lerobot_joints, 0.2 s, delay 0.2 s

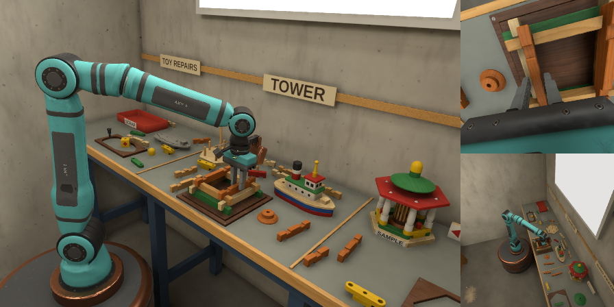R joints 21 -2 110 0 72 -44, 581 -198 82, -1 0 -100, -40 91 1, 26. Base. Camera 155 -1129 636, 36 85 -40, 93 -38 4
{"j1.pos": 20.7, "j2.pos": -2.3, "j3.pos": 110.5, "j4.pos": -0.2, "j5.pos": 72.3, "j6.pos": -44.5, "grip.pos": 24, "forward.pos": 0.0, "left.pos": 0.0, "turn_left.pos": 0.0}

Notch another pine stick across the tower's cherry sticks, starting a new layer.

{"j1.pos": 18.0, "j2.pos": -5.2, "j3.pos": 108.3, "j4.pos": -0.1, "j5.pos": 77.4, "j6.pos": -38.1, "grip.pos": 24, "forward.pos": 0.0, "left.pos": 0.0, "turn_left.pos": 0.0}
